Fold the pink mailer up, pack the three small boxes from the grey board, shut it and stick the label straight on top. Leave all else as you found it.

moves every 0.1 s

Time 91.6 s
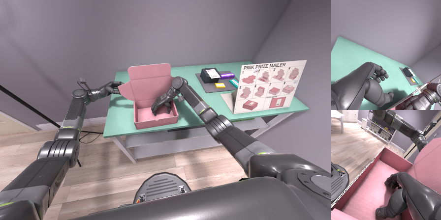C551 R500642355500599486402497483071t514504625i521590626m504590626r488591621l472592608e564603306 L443612377598522501502495400041t515481624i521426625m504425625r488425622l473422610e414600277 E490550

Rm498504501 L499499488501500500500
Rt496501499 L499498475502501500500
Rt497501499m498504501 L506499472501503500500e488517472
Rt498500500 L516499477501506500500
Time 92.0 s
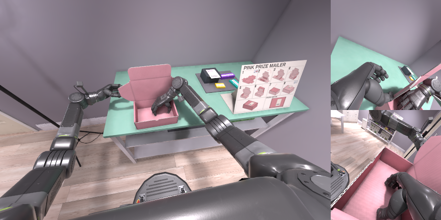C551 R500642355500599486402497483070t512505624i521590626m504590625r488591621l472592608e564603306 L443611369598522500501497400039t515479624i521426625m504425625r488425622l473422610e411606269 E490550

R503513499498501498500t499500500 L525500484500509499500
Rt500500501 L531500491500510499500t501502501l500501500
L532500499500508500500i500501500m500501500
Rt502500501m497505502 L529500504500506500500t501498500i500503500m500502500r500503500
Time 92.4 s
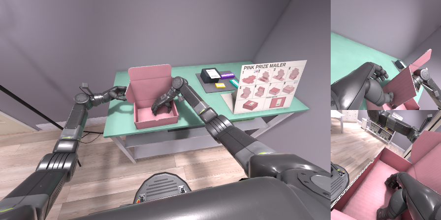C551 R500642355500599485401498483070t512504624i521590626m504590625r488591621l472592608e564603306 L454611364597522488488498401041t514481625i521426625m504425625r488425622l473423610e413607269 E490550

Rt502500500 L523500505t501496500i500502500m500501500l500503500
Rt503500500 L517500504500501500500t501487498i500505499m500502500r500505500l500506500
Rm497505502 L513500504t502478495i500509498m500505499
Rt504499500 L513500505t502477494i500510498m500506499r500503500l500504500
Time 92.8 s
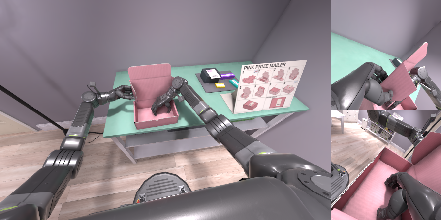C551 R500642355500599486402497483070t512505624i521590626m504590625r488591621l472592608e564603306 L461611365597521485485498401030t515475624i521430625m504428625r488430622l473428610e416608271 E490550

L513500506t501489497i500506499m500502499
Rt505499501m497506502 L514500506t500497500i500505500m500502500r500504500l500504500
L512500507t500499500i500505499r500504500
Rt505499501 L510500506t501497500m500502500l499503500
